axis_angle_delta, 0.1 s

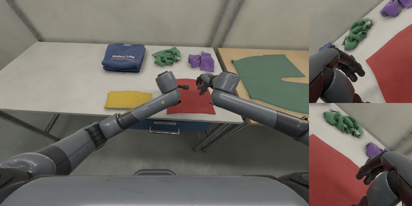R 575 -264 905, 14 0 -99, 99 -2 14, 51, tips 17 13 124, 27 81 125, 6 81 124, -16 81 121. L 580 -65 900, 13 0 -99, -99 2 -13, 52, tips 17 -12 123, 27 -81 125, 6 -81 124, -16 -81 121. Base. Head 0 55. Camera 122 0 1403, 57 0 -82, 0 -100 0

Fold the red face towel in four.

right position: 1.4 -2.4 -1.8; rotation: 0.00 1.00 0.00 2.5; gripper: 5.1; thumb: 0.0 0.0 0.0; index: 0.0 0.0 0.0; middle: 0.0 0.0 0.1; ring: 0.0 0.0 0.0
left position: 1.3 -2.6 -1.8; rotation: -0.16 0.99 0.00 3.0; gripper: 5.2; thumb: 0.0 0.0 0.0; index: 0.0 0.0 0.0; middle: 0.0 0.0 0.0; ring: 0.0 0.0 0.0
base: 0.0 0.0 0.0
